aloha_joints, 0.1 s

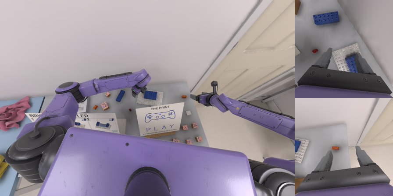R joints 98 79 48 124 26 37 46, 479 -284 106, 58 21 -79, 33 -94 0, 72. L joints 56 34 101 106 8 121 85, 458 124 93, 13 20 -97, 85 -53 0, 72. Torso joints 794. Base. Head 8 64. Camera 111 9 728, 43 6 -90, 14 -99 0
[0.983, 0.597, 1.771, 1.849, 0.148, 2.111, 1.487, 0.77, 1.704, 1.382, 0.842, 2.158, 0.450, 0.642, 0.802, 0.77, 0.794, 0.000, 0.000, 0.000, 0.141, 1.118]

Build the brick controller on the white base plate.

[0.977, 0.712, 1.771, 1.955, 0.208, 2.024, 1.339, 0.77, 1.704, 1.382, 0.842, 2.159, 0.450, 0.642, 0.802, 0.77, 0.794, 0.000, 0.000, 0.000, 0.141, 1.118]
